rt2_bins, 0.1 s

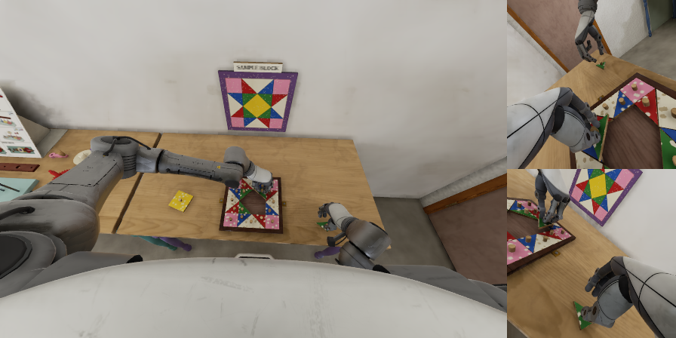R 328 -277 872, -1 0 -100, 100 9 0, 27, tips 15 29 134, 26 72 136, 6 72 135, -11 44 71. L 463 -25 858, 0 0 -100, 3 100 0, 4, tips 17 -39 134, 26 -60 136, 7 -59 135, -11 -46 62. Base. Head 2 57. Camera 123 1 1557, 54 2 -84, 4 -100 0

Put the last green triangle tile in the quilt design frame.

0 127 122 125 128 126 122 187 128 128 128 128 128 128 128 128 128 128 128 128 128 128 125 128 127 127 254 128 128 128 128 128 128 128 128 128 128 128 128 128 128 128 128 128
